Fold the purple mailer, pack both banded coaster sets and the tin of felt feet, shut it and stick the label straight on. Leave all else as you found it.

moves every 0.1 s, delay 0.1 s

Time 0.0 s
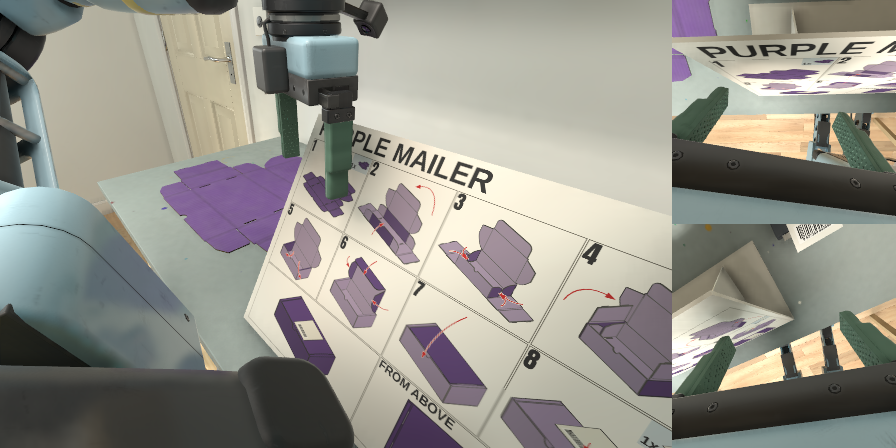C533 R556536263501600501546500411110e578502192 L492536330500600500547500412110e418498330 E562532

hold
R500498500 L500498500
R500493500e503503504 L499493500e501503508
R499487499e504502506 L499487499e502501512
R499482500e502497506 L500483500e502493509
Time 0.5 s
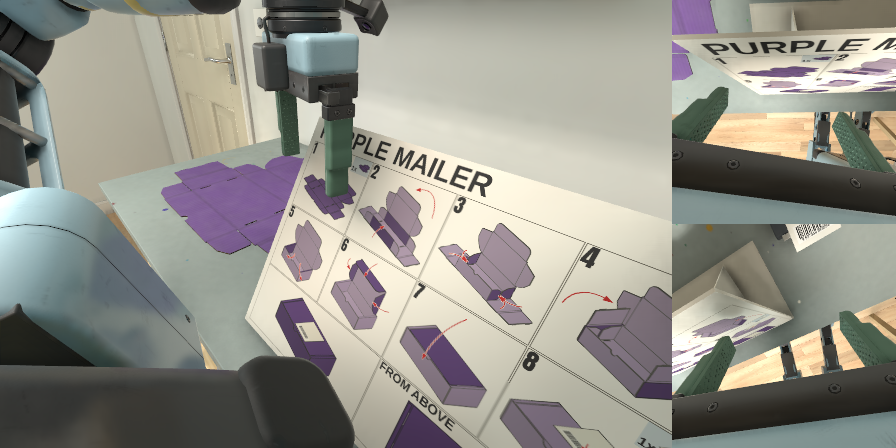C533 R556535263500600501547501412110e579505193 L493536330500600500547500412110e418501331 E562532

R500478500500500499500e499493506 L500478500e502487505
R500475500e498490506 L500474500e502484503
R500477500e498488504 L500478500e501484502
R500480500e498487502 L500480500500500499500e500484502
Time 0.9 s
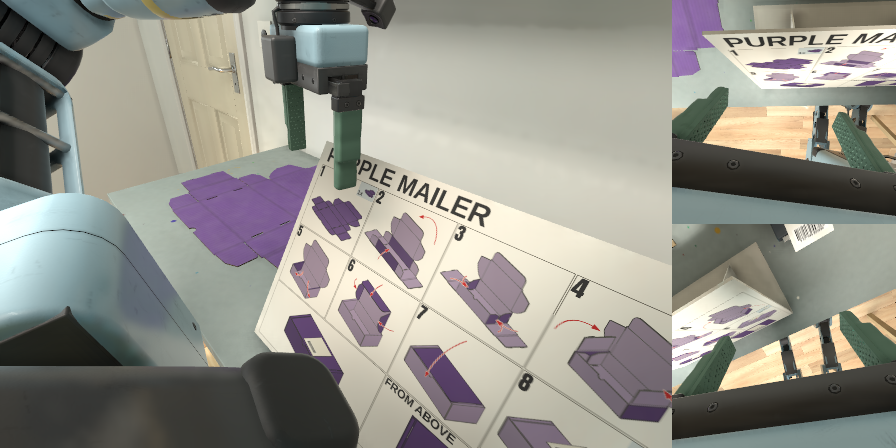C533 R558534264501600501547500412110e580509196 L494534331500600500547500412110e421503335 E562532

R500481500e499487502 L500481500e500483501
R500480500e498486502 L500480500e501481500
R500481500e498486502 L500481500e501481500
R500480500e498486501 L500481500e501481500
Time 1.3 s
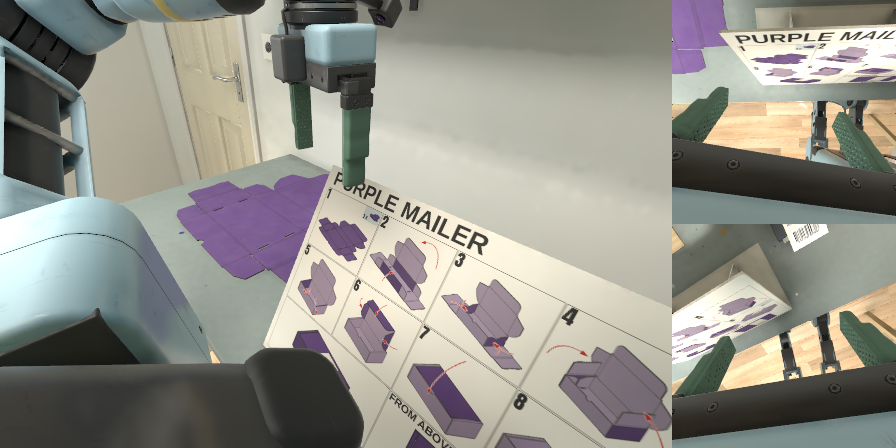C533 R560534265501600501547500412110e582513198 L497534332501600500547499412110e424505336 E562532

R500480500e498486502 L500480500e501481500
R500480500e498485501 L500480500e501480500
R500479500e497483500 L500479500e501479500
R500480500e497482499 L500480500e500479500
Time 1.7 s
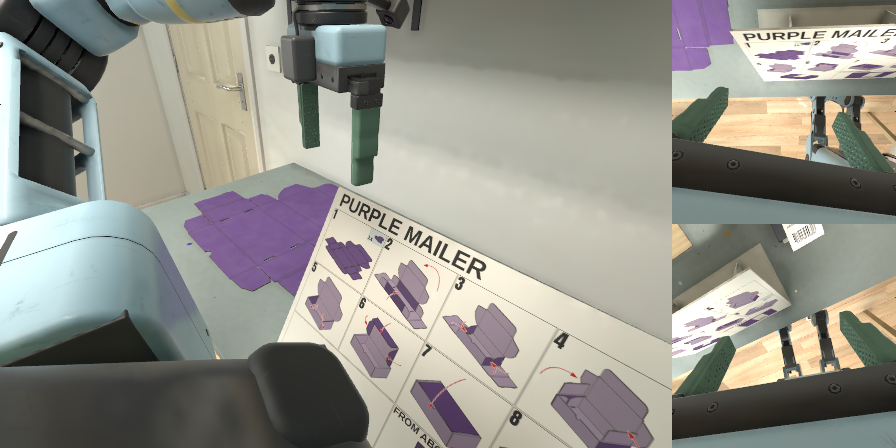C533 R562534266501600501547500412110e583516200 L499534333501600500547500412110e426506338 E562532

R500479500e497480499 L500479500e500478499
R500478500e496478499 L501478500e501477499
R501481500e497481499 L501481500e501478500
R501486501e498484498 L501486500e500480501
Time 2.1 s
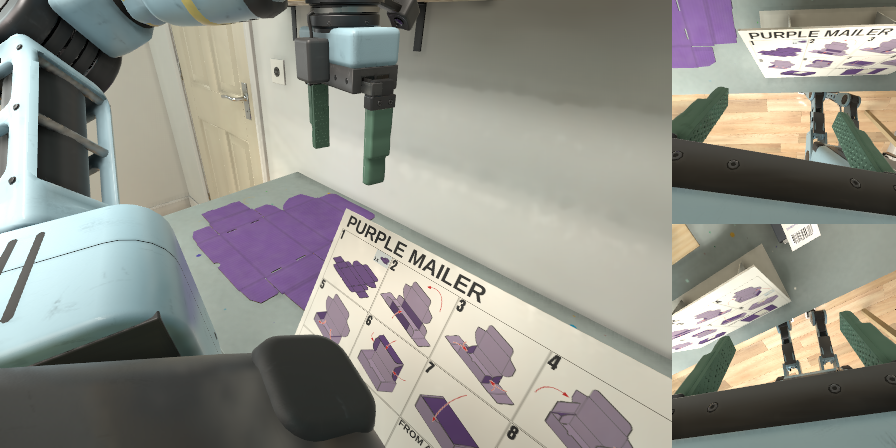C533 R565534268501600501547500412110e584515201 L501535335501600500547500412110e429505339 E562532

R501493501500500501500e499489498 L501492500500500501500e500486502
Re500496500
R501501500
hold
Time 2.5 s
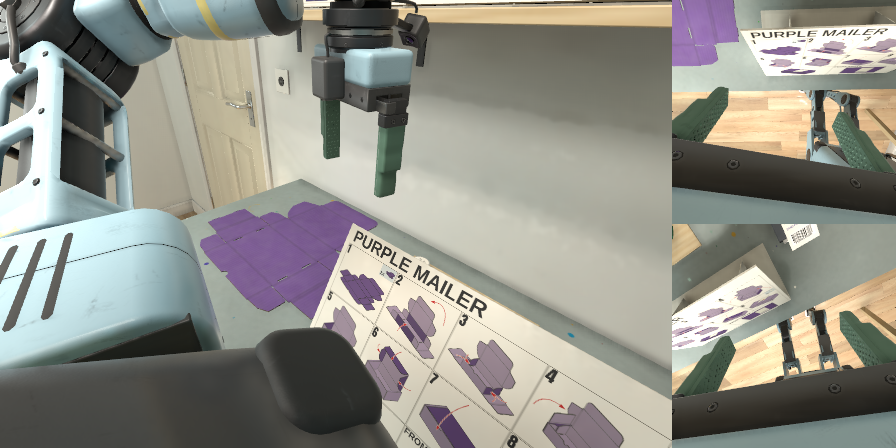C533 R568539269500600501547500412110e586519202 L505539336500600500547500412110e432506341 E562532

hold
L500499500
hold
B500501500
B499503500
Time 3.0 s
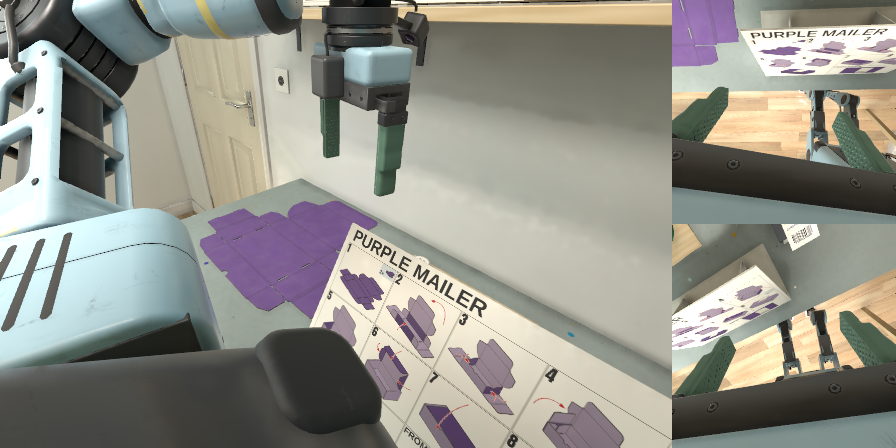C533 R568538269501600501547501412110e586519202 L505539336500600500547500412110e432506341 E562532

B499504501
B498506501
B498508502
B497510502
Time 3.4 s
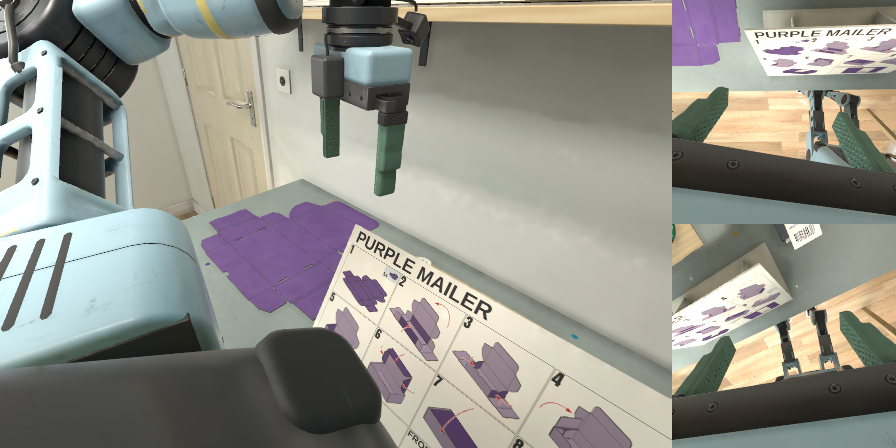C533 R568538269501600501547501412110e586518202 L505539336500600500547500412110e431506341 E562532

B497512502
B496513502
B496515503
B495517503
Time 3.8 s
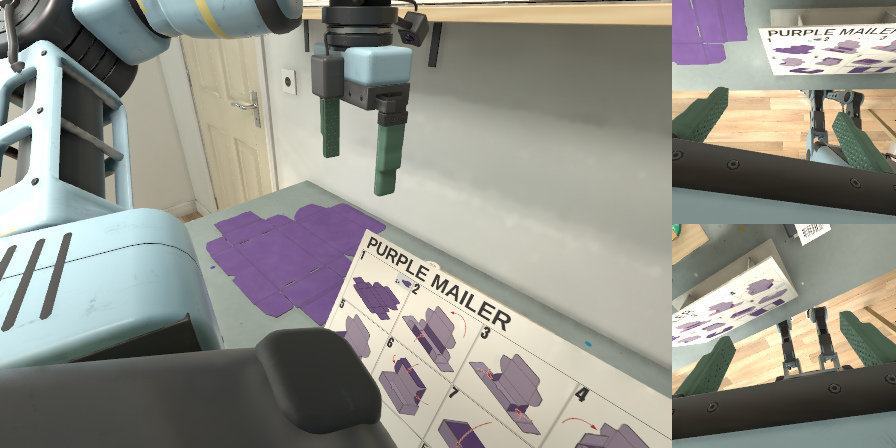C533 R568538269501600501547501412110e586518202 L505539336500600500547500412110e431506340 E562532

B495518503
L499500501 B495520503
B494522504
B493523504
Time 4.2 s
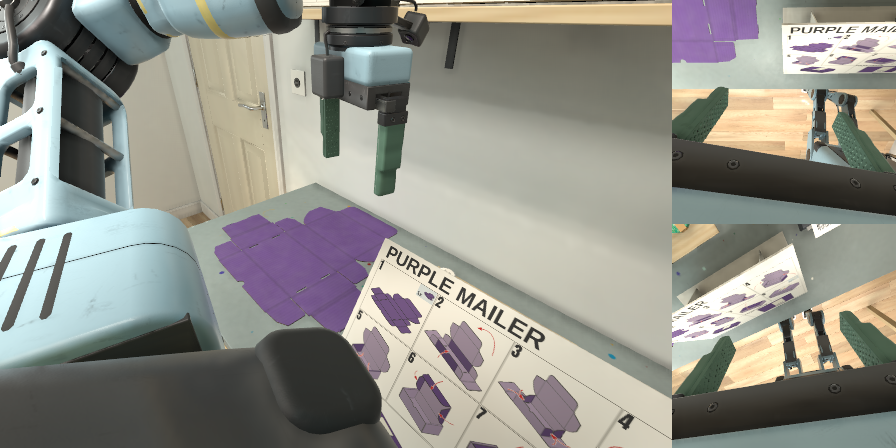C533 R568538269501600501547501412110e585518203 L505539336500600500547500412110e431506341 E562532

B493524504
B493525505
B493527505
B492529505
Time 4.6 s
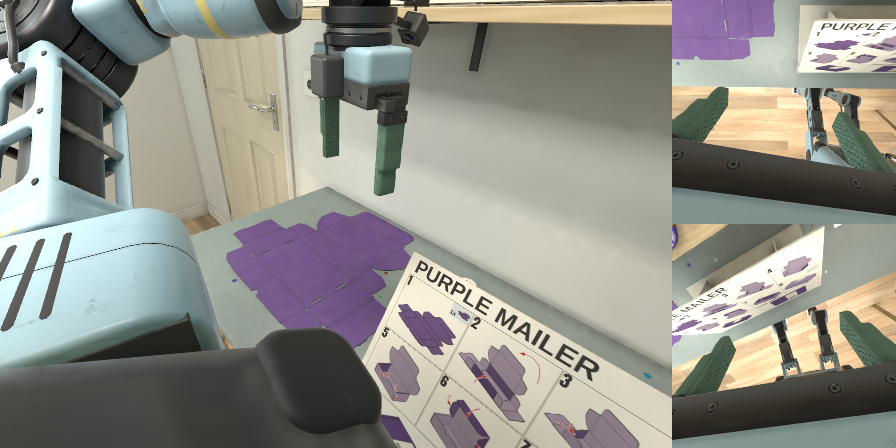C533 R568538269501600501547501412110e586518202 L504539336500600500547500412110e432506341 E562532

B492530505
B491531505
B491532506
R500500500 B491533506
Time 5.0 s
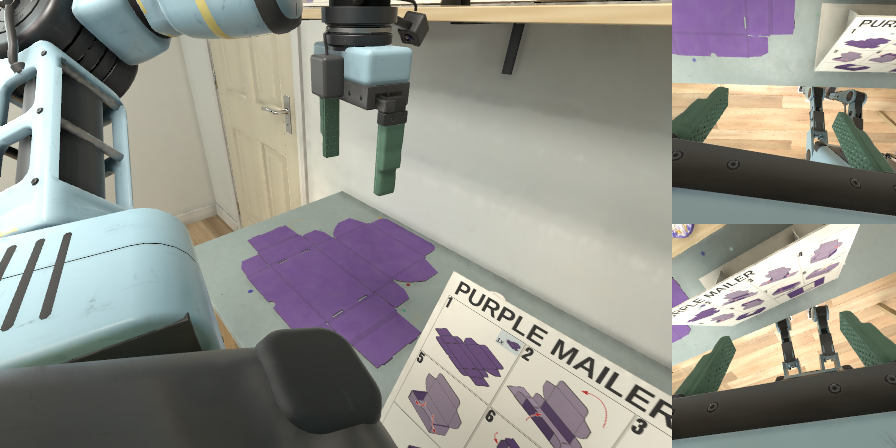C533 R568538269501600501547501412110e586518202 L504539336500600500547500412110e431506340 E562532

B490534506
B490535506
B490536506
B490536506
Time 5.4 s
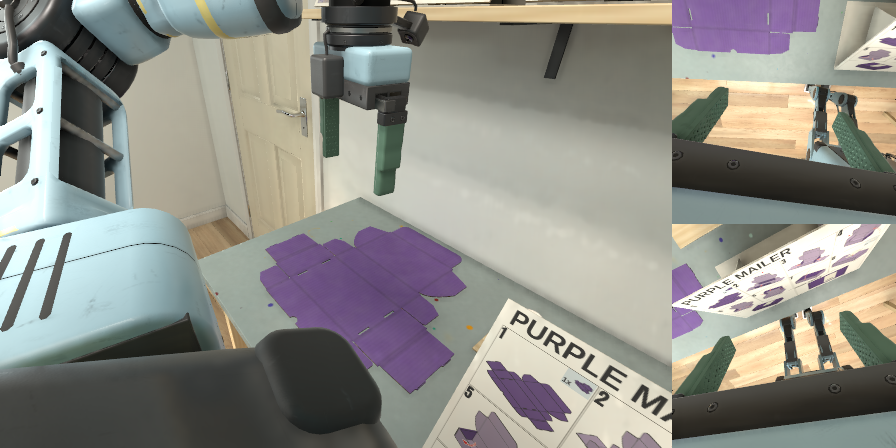C533 R568538269501600501547501412110e586518202 L504538336500600500547500412110e431506341 E562532

B489537507
B489538507
B489538507
B489539507
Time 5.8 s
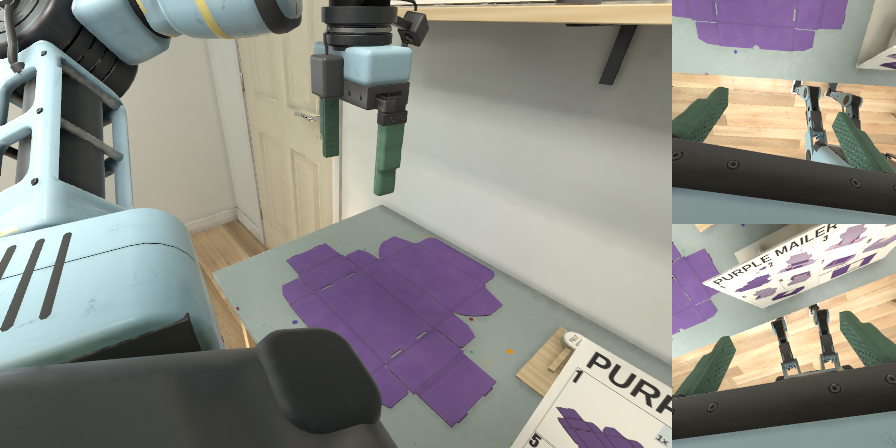C533 R568538269501600501547501412110e586518202 L504538336500600500547500412110e431506341 E562532

B489540507
B489540507
B489540507
B489539507
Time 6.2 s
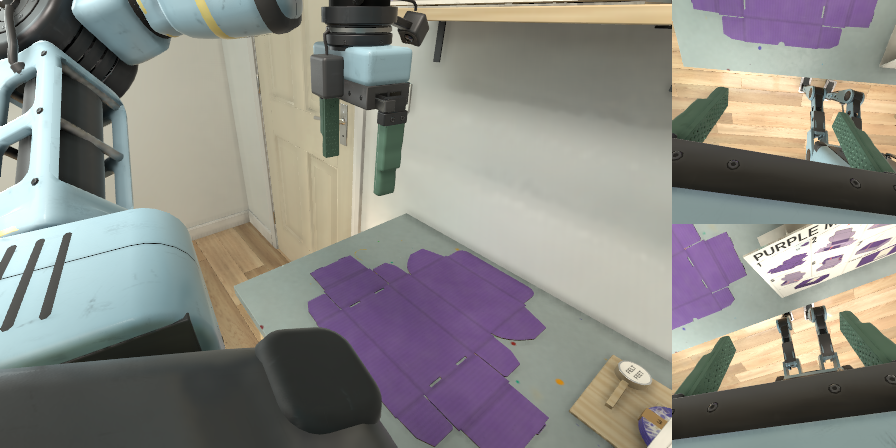C533 R568538269501600501547501412110e586518202 L504538336500600500547500412110e431506341 E562532

B489540507
B489540507
B489540507
B488540507
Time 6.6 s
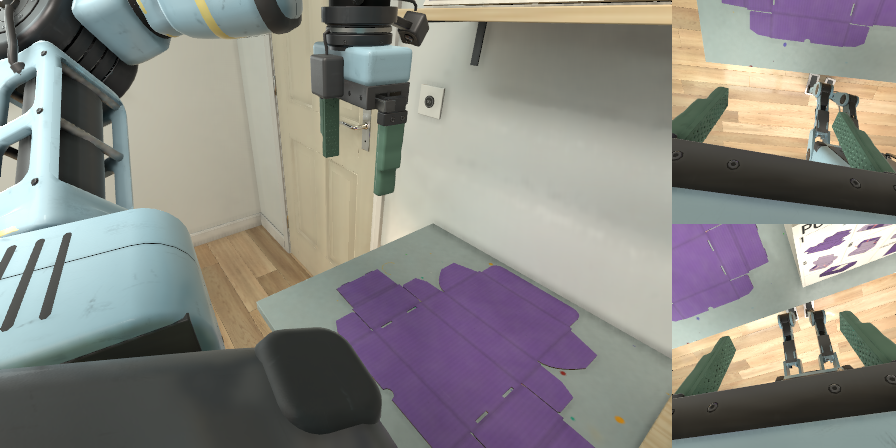C533 R568538269501600501547501412110e584518204 L504538336500600500547500412110e429506342 E562532

B488540507
B489540507
B489539507
B489538507
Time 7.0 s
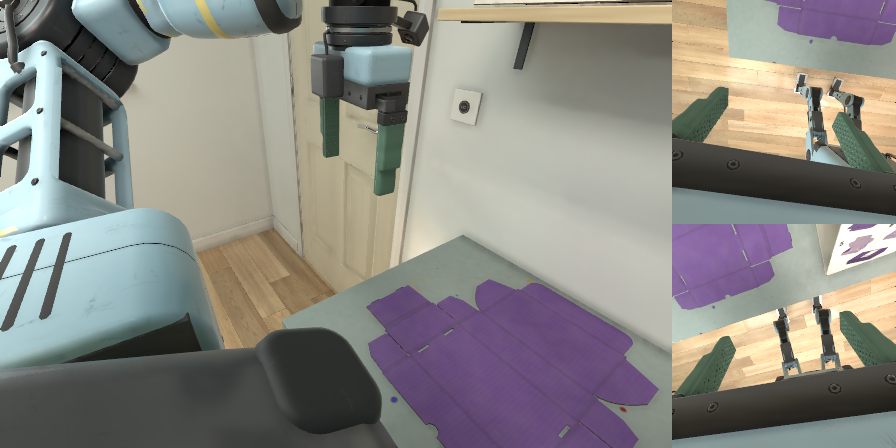C533 R568538269501600501547501412110e586518202 L504538336500600500547500412110e432506341 E562532

B490538506
B490537506
B490536507
B490536507
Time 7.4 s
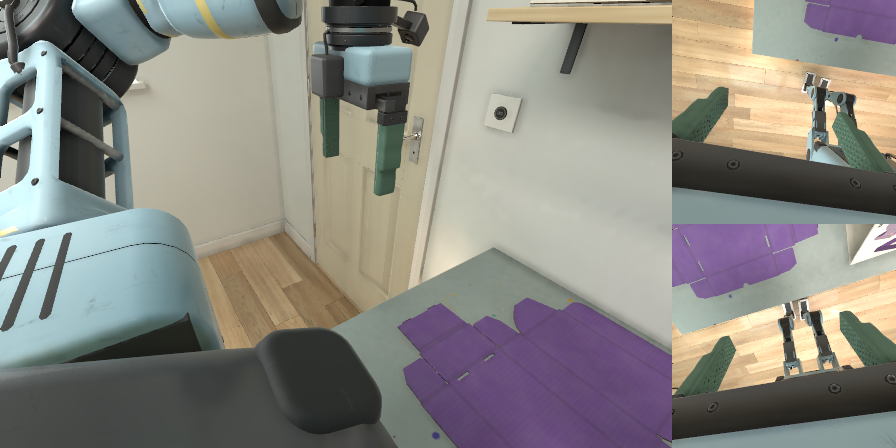C533 R568538269501600501547501412110e586518202 L504538336500600500547500412110e431506341 E562532

B490536506
B490534506
B491533506
B491532505
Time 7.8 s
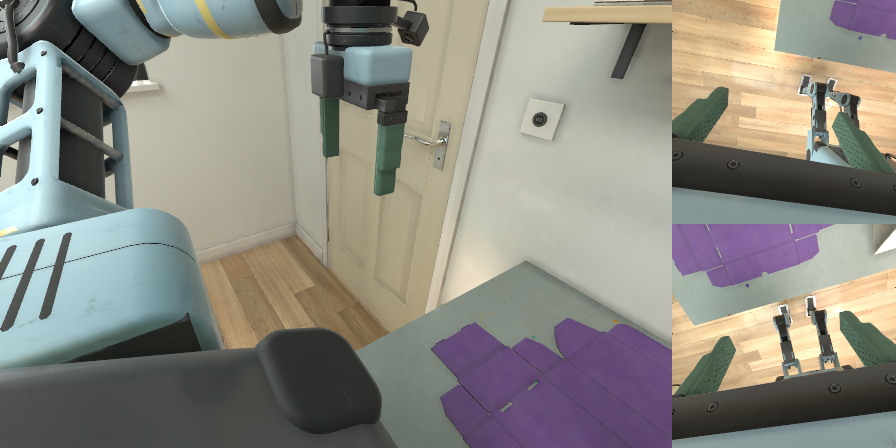C533 R568538269501600501547500412110e586518202 L504539336500600500547500412110e432506340 E562532

B491531505
B491529505
B492528505
B493527505
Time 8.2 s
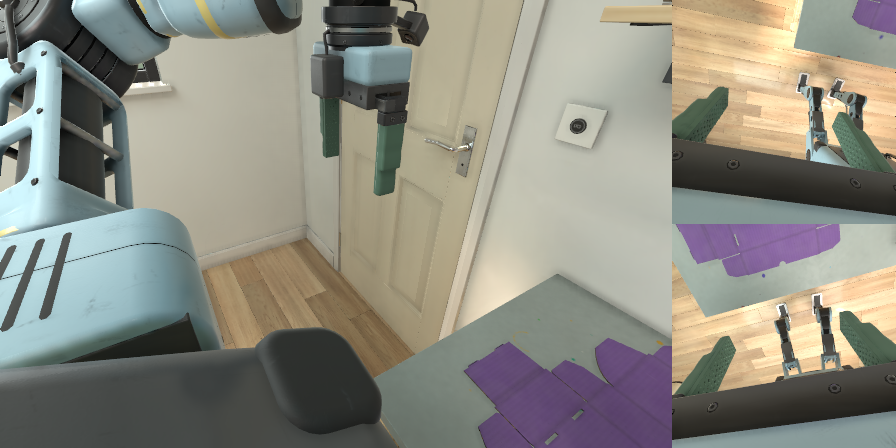C533 R568538269501600501547500412110e586518202 L504539336500600500547500412110e432506340 E562532

B493525505
B493524504
B494523504
B494521504
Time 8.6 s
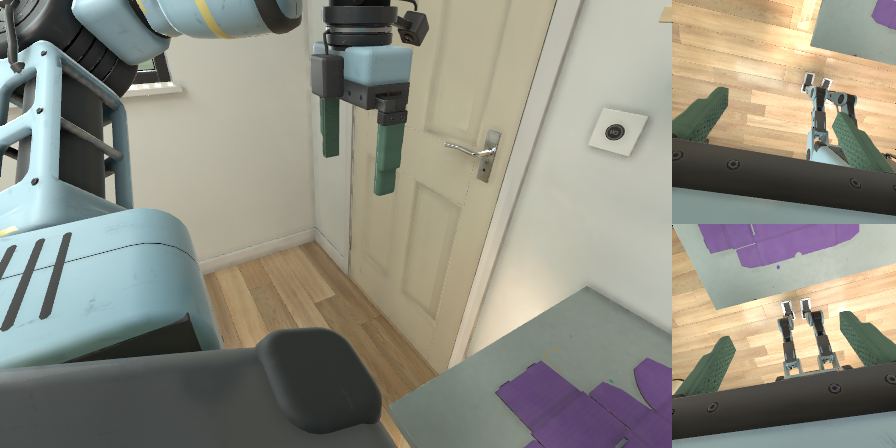C533 R568538269501600501547500412110e586518202 L504539336500600500547500412110e431506340 E562532

B495519503
B495518503
B495517503
B496515503
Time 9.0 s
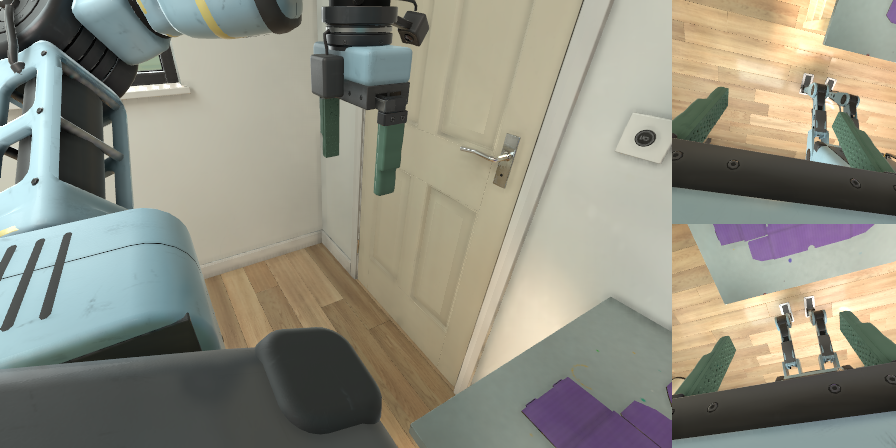C533 R568538269501600501547500412110e585518203 L504538336500600500547500412110e431506341 E562532

B497513502
B497511502
B497509502
B498508501
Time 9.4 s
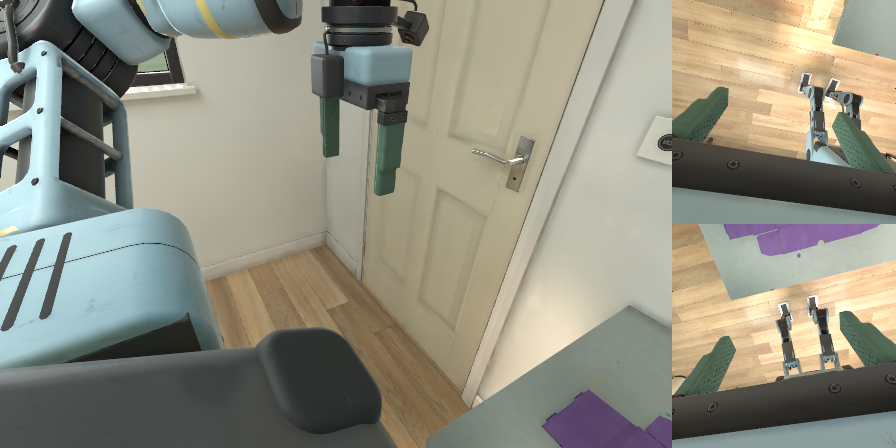C533 R568538269501600501547500412110e586518202 L504539336500600500547500412110e431506340 E562532

B498506501
B499504501
hold
hold
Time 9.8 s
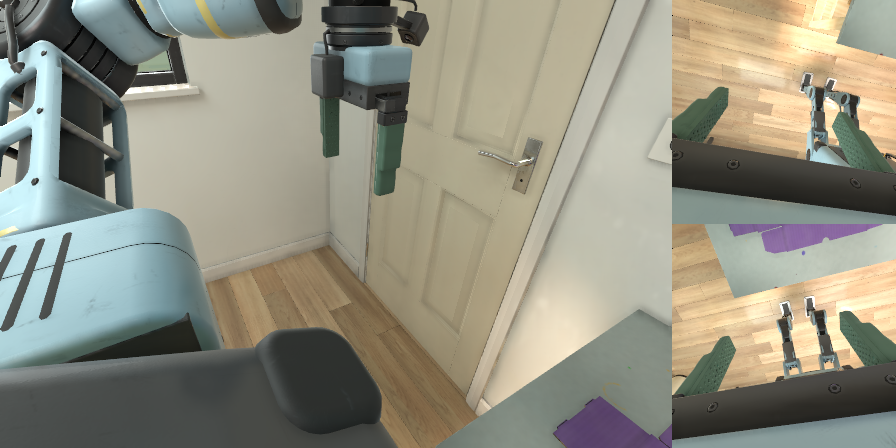C533 R568538269501600501547500412110e586518202 L504539336500600500547500412110e432506340 E562532

hold
hold
hold
hold
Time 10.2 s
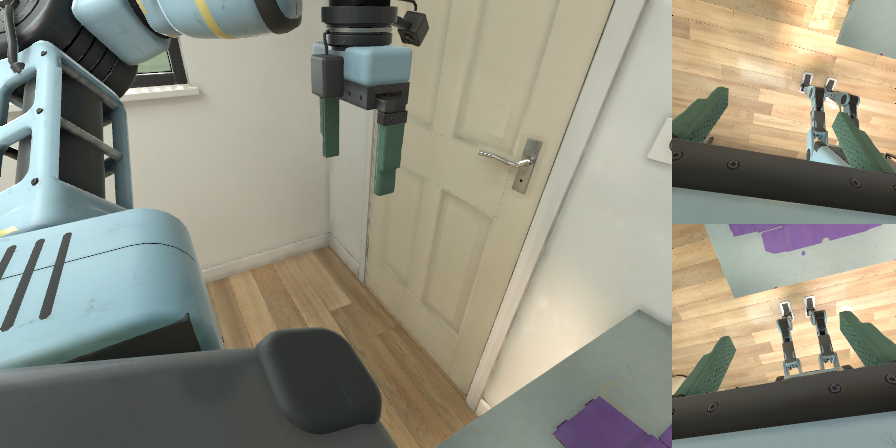C533 R568538269501600501547501412110e586518202 L504538336500600500547500412110e431506341 E562532

hold
L501501499499499499500
L502501497497497498500
L502502496496496497500e496502499
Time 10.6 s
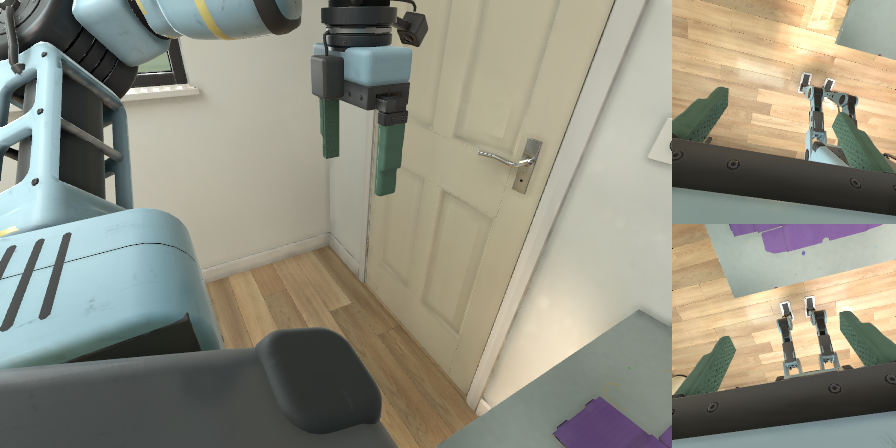C533 R568538269501600501547501412110e586518202 L505539336501600499548498412110e431507341 E562532

L503502495495495496500e494502499
L504503493493493495500e493504500
L506503492491492494500e492506500
L507503491489491493500e492508500
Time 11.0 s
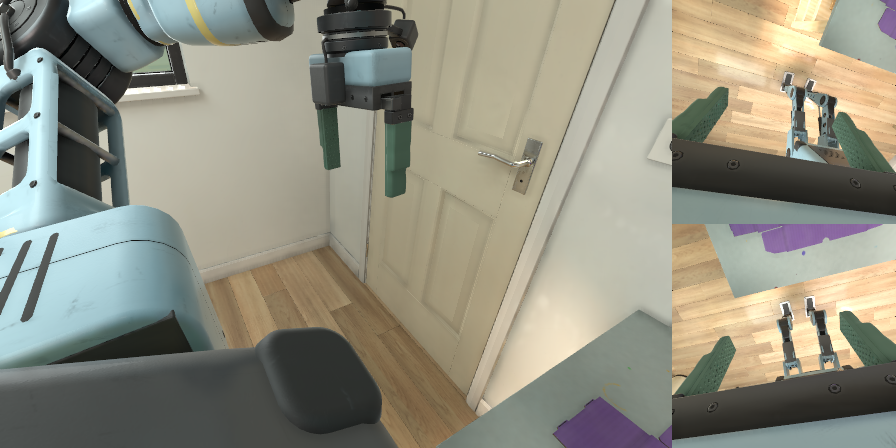C533 R568538269501600501547501412110e586518202 L506540334507599492554489417110e429508341 E562532

L508501490488489492500e490509500
L510500488486487492500e490510501
L511499487484486492500e490511501
L513497486481485491500e489513501
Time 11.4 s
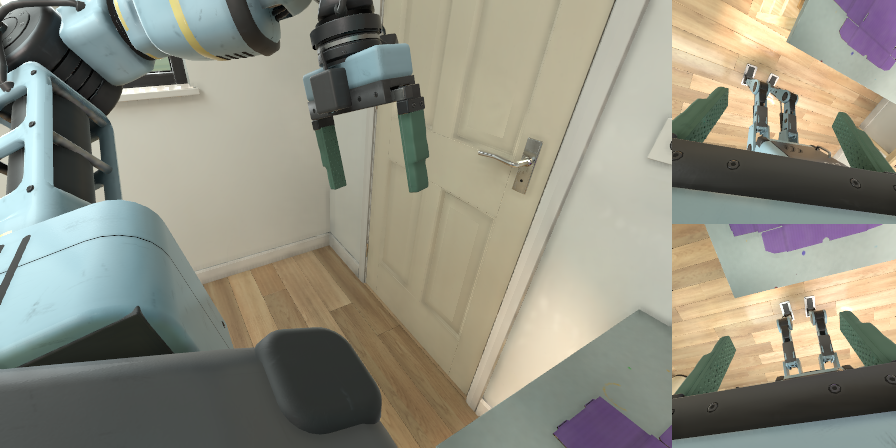C533 R568538269501600501547501412110e586518202 L510540329521595476564468430110e425512341 E562532

L515494486479484491500e489515502
L516491486477483492500e491516502
L517488486474482493500e491517502
L518484488472482493500e492519503
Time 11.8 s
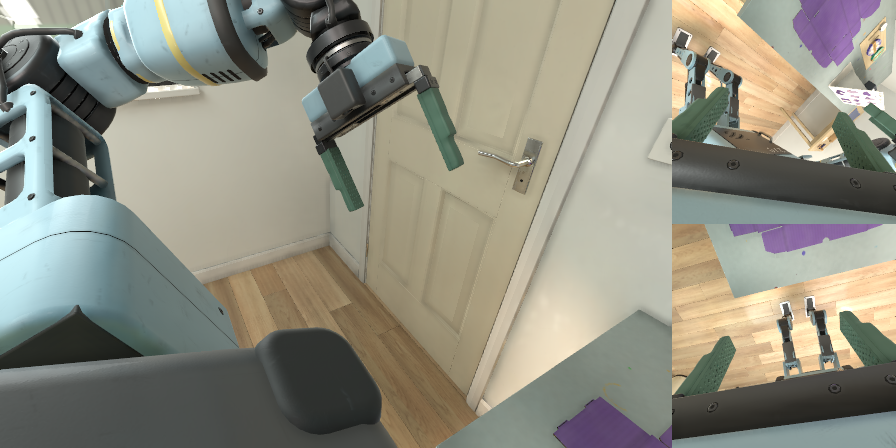C533 R568538269501600501547501412110e586518202 L517537322543577453572439467110e421517341 E562532

L519481490469482494500e493520504
L519479492467482495500e495520504
L519476495464483497500e496520504
L519474498462484499500e499521505
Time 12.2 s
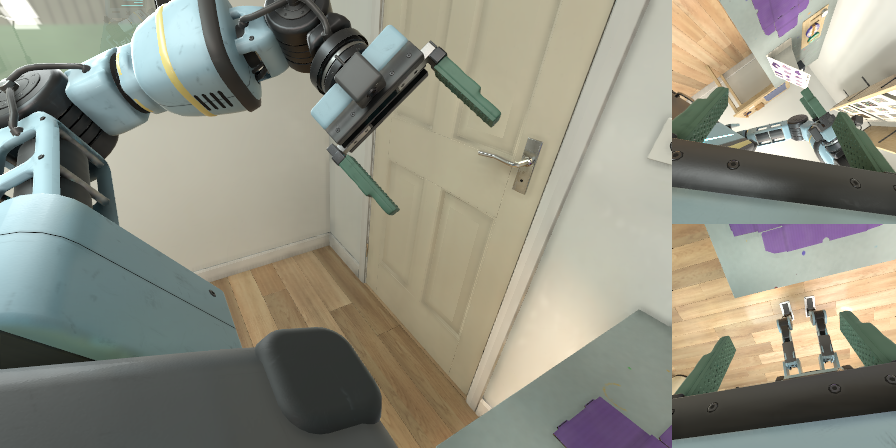C533 R568538269501600501547501412110e586518202 L525528317563545437569431520110e418526343 E562532

L520473503460485500500e502521506
L520473507458486501500e503521506
L520476510457488504500e505518506
L521479513456490506500e507518507
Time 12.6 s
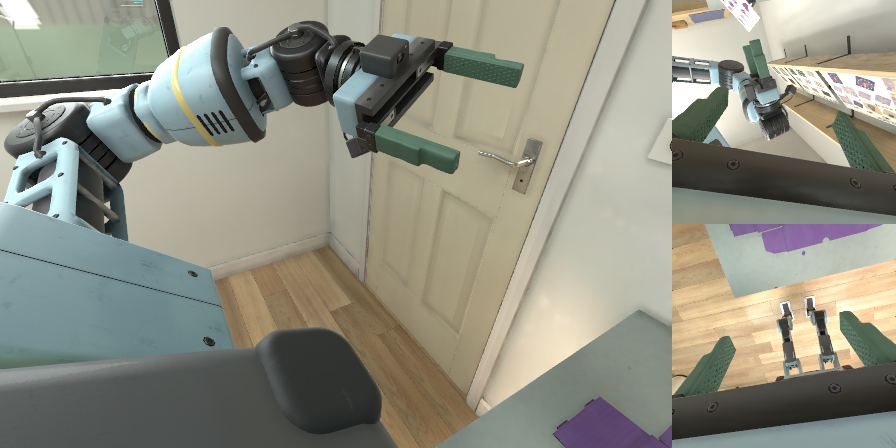C533 R568538269501600501547501412110e586518202 L533518318576511436562456565110e418535345 E562532

L522483516455491507500e509516507
L523488517455493509500e510513507
L524494518455494511500e513512508
L526500518455495512500
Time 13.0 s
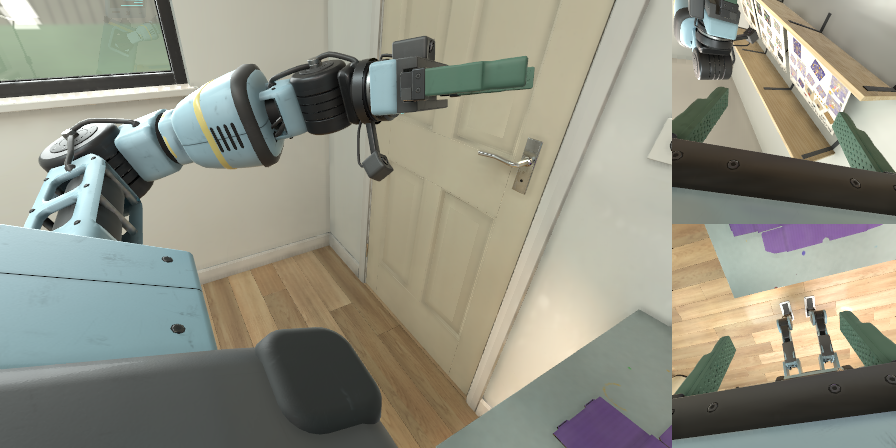C533 R568538269501600501547501412110e586518202 L544510325585478452552525582110e422542348 E562532

L527506516456496514500
L527513514457497516500e516507507
L527519511458497516500
L527525508460496518500
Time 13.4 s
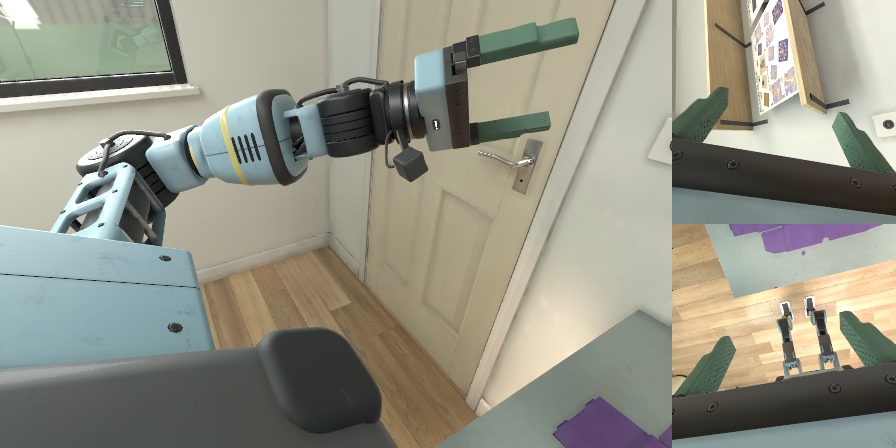C533 R568538269501600501547500412110e586519202 L556514332593474474536581547110e429547352 E562532

Re499501500 L525532504462496520500e517496506
Re499499500 L524537500461496522500e517493505
L522545498461494524500e519493506
L516544496467493523500e517492505
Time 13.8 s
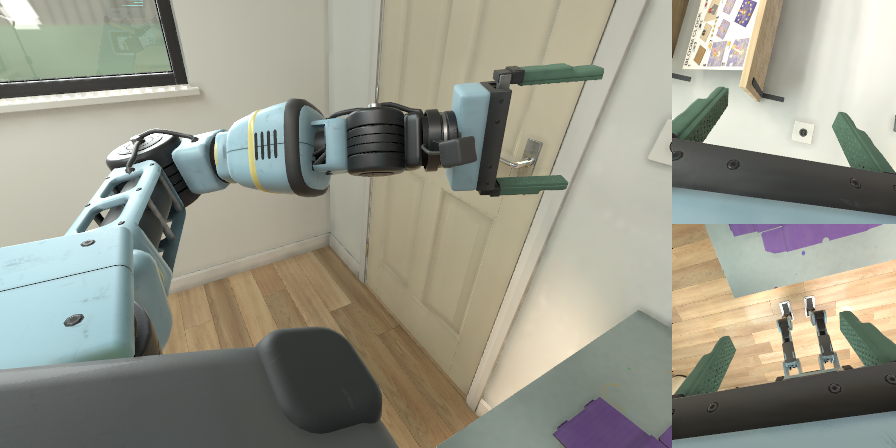C533 R568539270501600501547500412110e586519202 L567528333599493489506600495110e437547354 E562532

L510544494471492522500e515491504
Re500500499 L505543493475491522500e514489503
Re500501500 L500543494477490522500e513488502
Re500501499 L495542494480489522500e511487501
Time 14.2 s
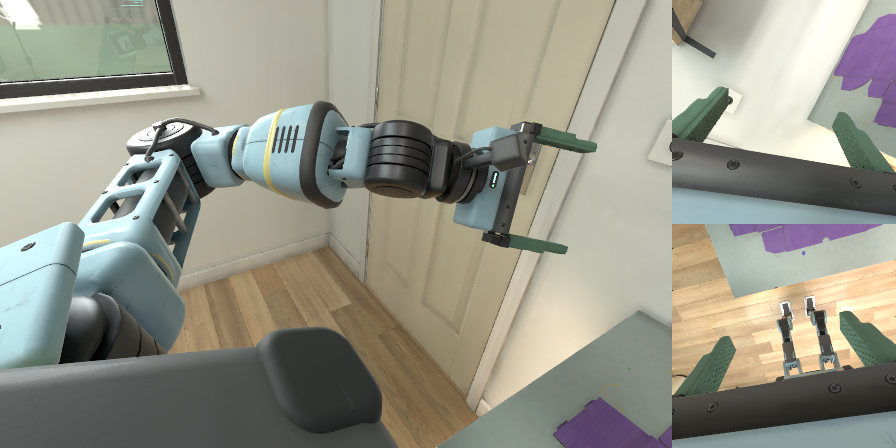C533 R568539270501600501547501412110e586518202 L571547331597525498477585453110e444543356 E562532

L491539495483488521500e510486500
L487536497485487520500e509488500
L484533498487487519500e509488499
L482531499489487518500e506486499
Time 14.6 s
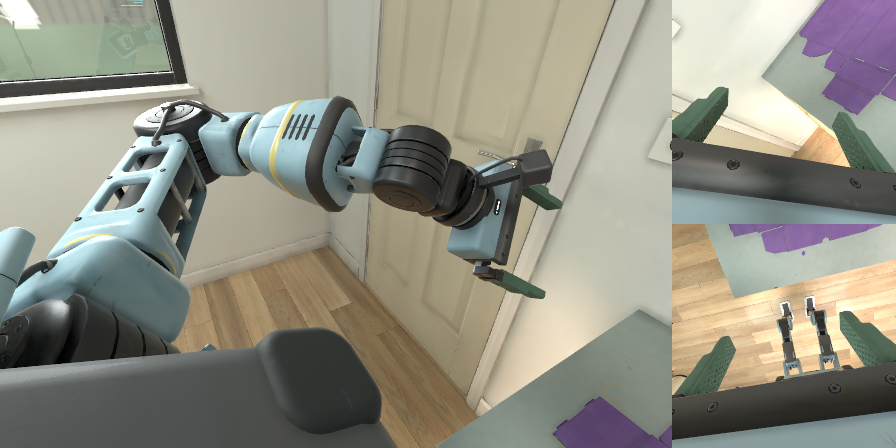C533 R568538269501600501547501412110e586518202 L566563329584554505465561428110e448537356 E562532

L481527500491487516500e506485498
L480523501493488515500e505488498
L480520501494489514500e505490498
L480516502495489513500e504490498
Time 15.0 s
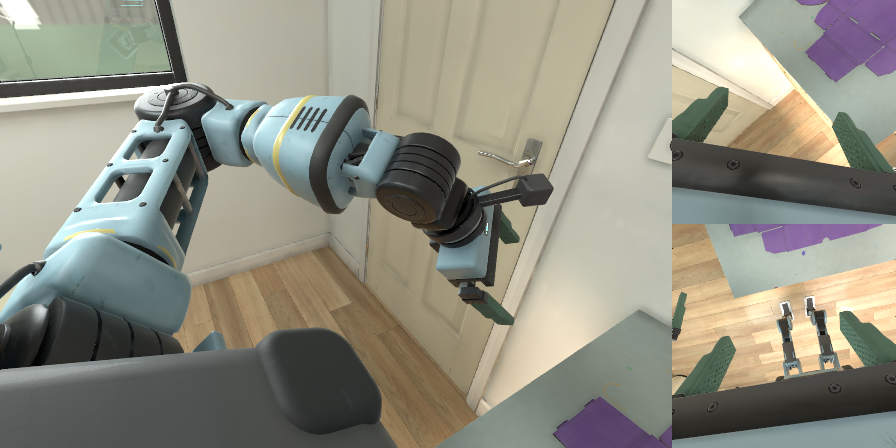C533 R568538269501600501547501412110e586518202 L557575330567574512468542415110e450531355 E562532

L482512502497490511500e504490498
L484511502498492509500e503492498
L487509502498493507500e501495499
L489506502499494506500e501495499
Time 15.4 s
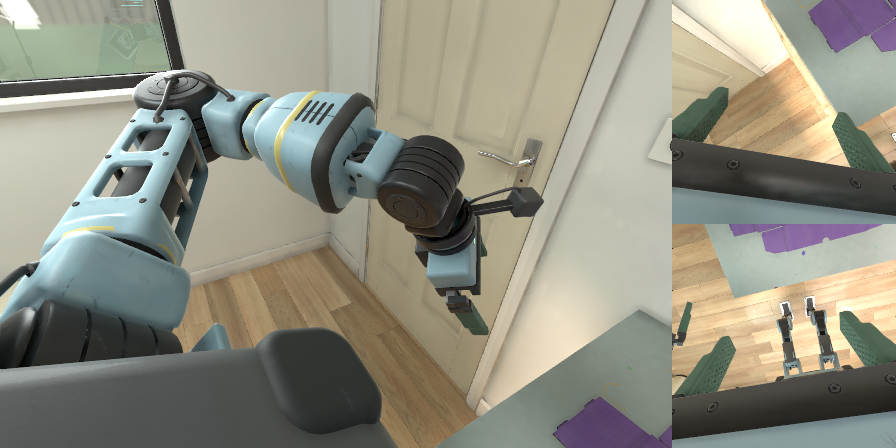C533 R568538269501600501547501412110e586518202 L550581331553583517475534409110e451528355 E562532

L492504501499496504500e500495499
L496502501500498502500
hold
hold
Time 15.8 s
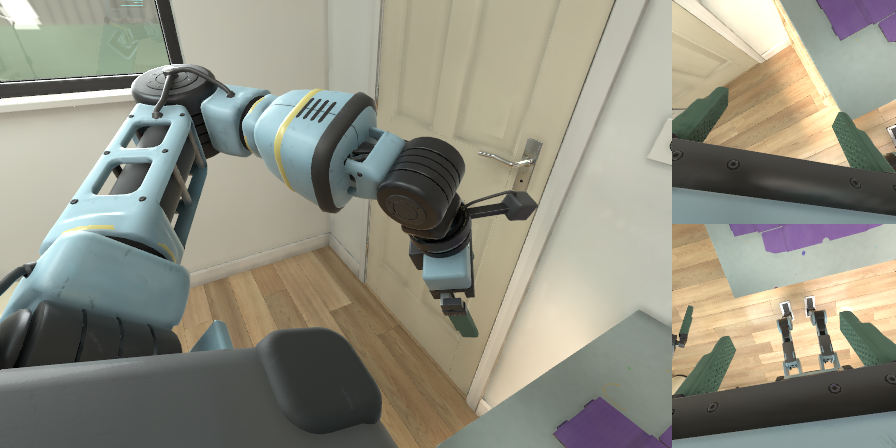C533 R568538269501600501547501412110e586518202 L547582331547586519478532408110e451526354 E562532

L500500500
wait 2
E488503
E463510
E429520
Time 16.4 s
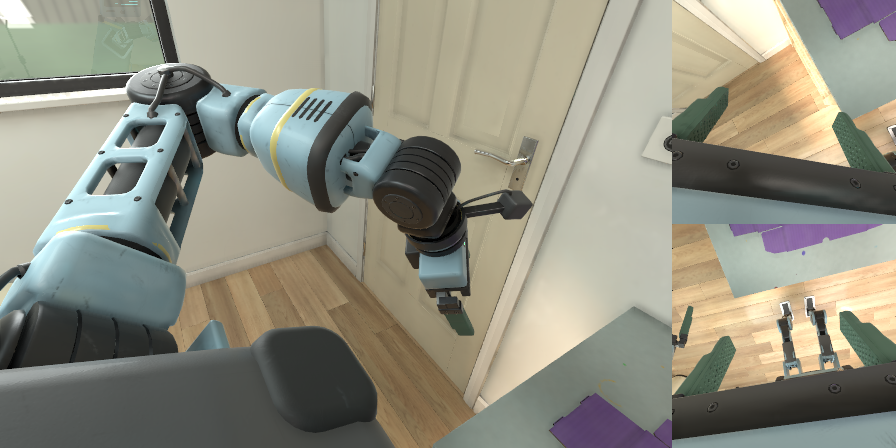C533 R567538271501600501549501413110e587518204 L544582333547586520481532407110e448526353 E561533

E397529
E373536
E360539
E359539
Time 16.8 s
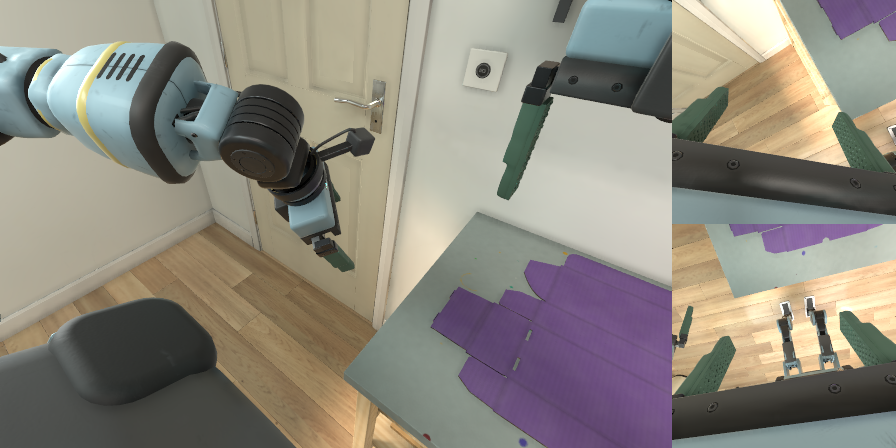C540 R540535297500600501582501442110e587515245 L493579342534586538523532408110e398523319 E535540

E372535
E398528
E433519
hold
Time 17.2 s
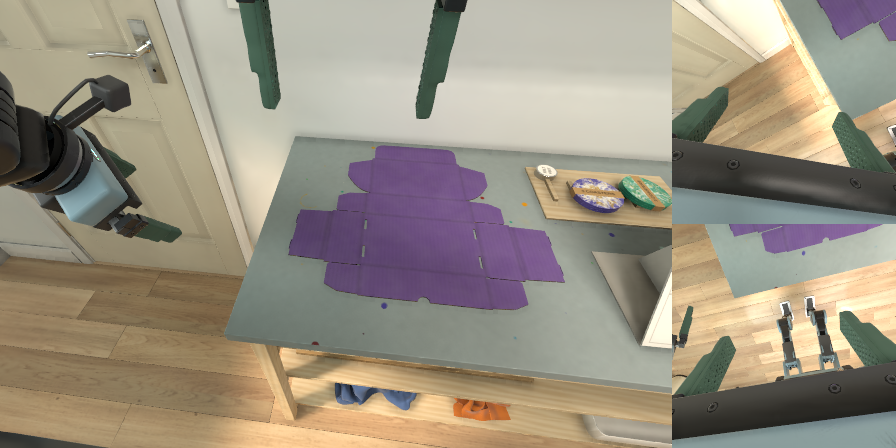C549 R498531309500600501600501492110e564511288 L434575324509586550566532432110e364519256 E505548

hold
hold
hold
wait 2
R501503500500498500495 L504501502500501500488
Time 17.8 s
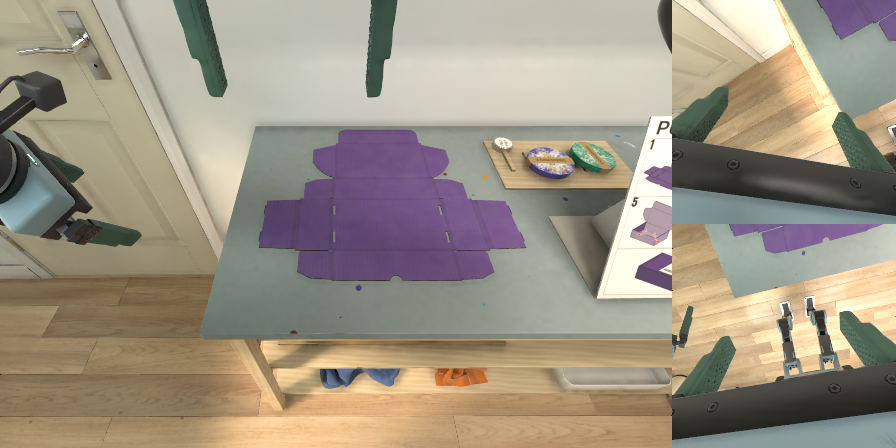C550 R491531309499600501600501500110e559510294 L426575319505586551572532438110e362518245 E500550

R505516497502490498500e510503501 L523506511501505500500e508503522
R510530495503482497494e519502501 L543511521502510499484e519503540
R513536494504478496500e521500500 L554515525503513499500
R513536494504477496495e521497498 L557514526504514499488
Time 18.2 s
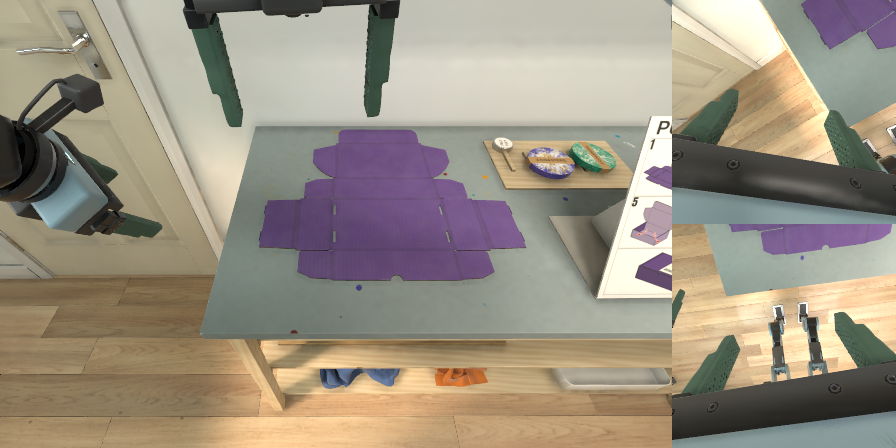C550 R493538308502600504599498515100e564511294 L436577324510585551567532433086e366519255 E500550

R512536493504477496500e520496497 L555514525503513499500
R512536493503477496495e518502499 L554514525503513499487
R512536494503477496500e515510502 L555513525504514499500
R512537494504477496495 L554514525504514499488
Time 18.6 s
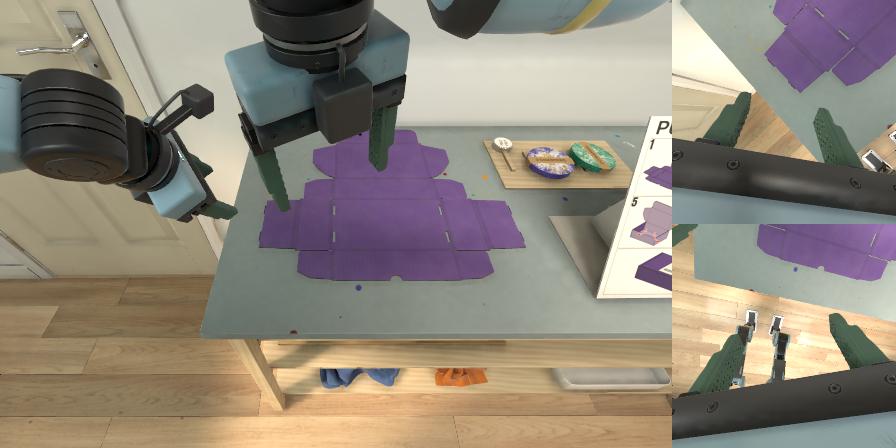C550 R499554305506599511587489548090e572511293 L461584335521583552552535422061e382517274 E500550

R512536494504477496500 L554514525503513499500
R512537494504478496495 L555514525503513498488
R511536494504478496500 L554513525504513498500
R511536494504477496495 L554514525504513499488e545514522
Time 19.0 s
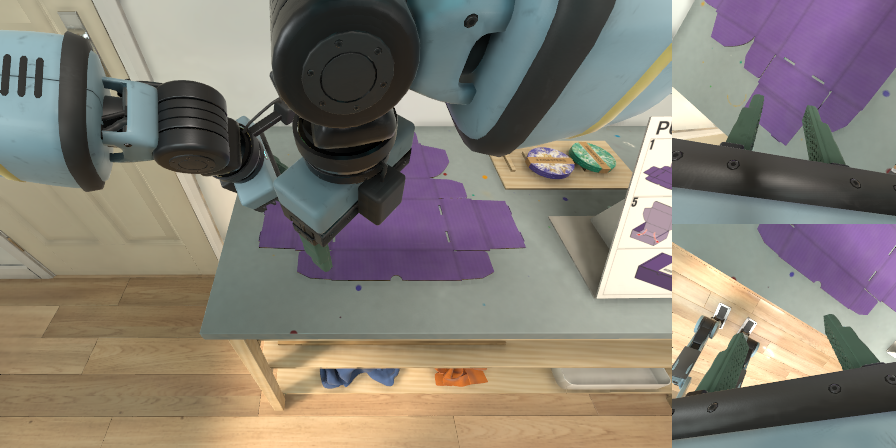C550 R503568303507598519567482572080e578519295 L482589344531581550538537416042e400522288 E500550

R511536493504477496500e511514501 L554514525504514499500e548513519
R511536493504478496495 L554513525504514499487
R509537494504478496500 L553513524504513499500
R508540494503479496496 L552515524503513499487
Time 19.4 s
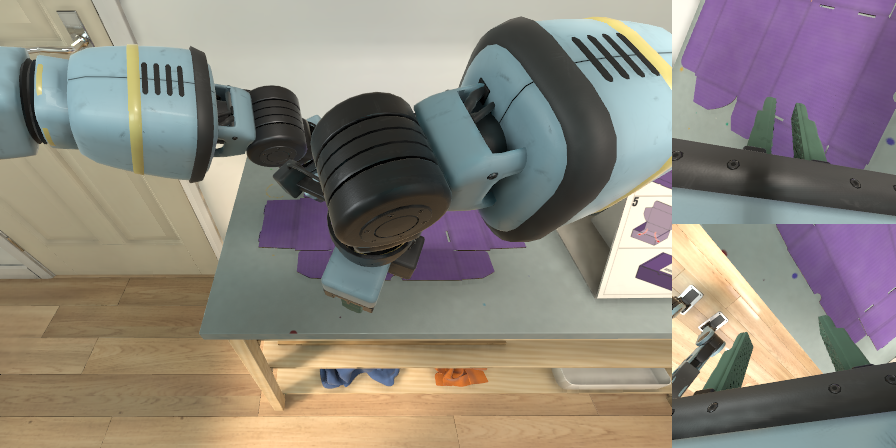C550 R509586299505596528534472590070e582526295 L509596356544577546519542411012e420529297 E500550

R505539495503482497500 L548517523503512499500
R502538496503485497500 L544520521503511499500
R496540497502490498500e491522503 L531533515503508500500
R490543498501495499500e485525504 L515547508502504500500
